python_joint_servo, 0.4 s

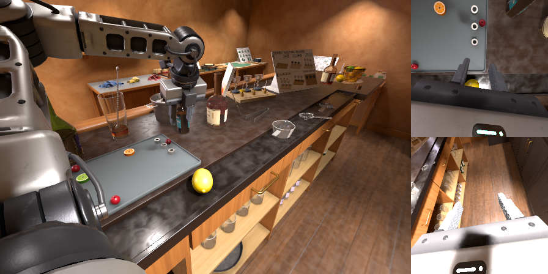R joints 112 64 -91 120 62 -64 -124, 530 -232 247, 84 12 -53, 14 -99 0, 76. L joints -7 119 7 103 -79 85 95, 380 485 159, 6 30 -95, 98 -20 -1, 42. Torso joints 484. Base. Head 48 30. Camera 100 67 383, 58 64 -50, 74 -67 0
right.servo_j([1.962, 1.122, -1.592, 2.087, 1.091, -1.118, -2.172])
right.gripper.move(0.076)
left.servo_j([-0.116, 2.084, 0.121, 1.802, -1.385, 1.479, 1.662])
left.gripper.move(0.042)
torso.move(0.484)
base.move(0.000, 0.000, 0.000)
head.move(0.837, 0.523)

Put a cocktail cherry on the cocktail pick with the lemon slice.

right.servo_j([1.961, 1.120, -1.593, 2.083, 1.091, -1.117, -2.173])
left.servo_j([-0.123, 2.087, 0.125, 1.798, -1.383, 1.477, 1.662])
base.move(-0.103, 0.000, 0.000)
head.move(0.834, 0.523)
